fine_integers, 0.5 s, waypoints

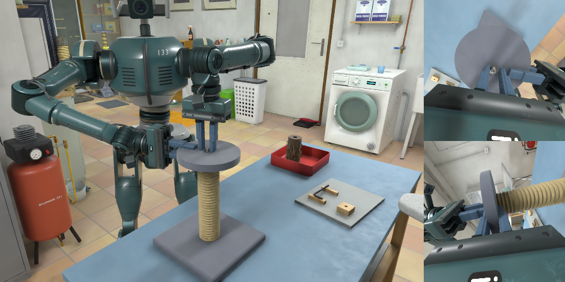R 541 124 274, 52 86 -1, -1 -1 -100, 18. L 560 162 295, 0 0 -100, -53 -85 0, 20. Base. Camera 1275 79 587, -92 12 -36, 14 99 -1
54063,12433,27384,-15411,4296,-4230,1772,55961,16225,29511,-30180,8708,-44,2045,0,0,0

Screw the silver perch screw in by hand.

54007,12466,27574,-15372,4248,-4247,21,55931,16189,29525,-30185,8629,14,191,7,6,-2
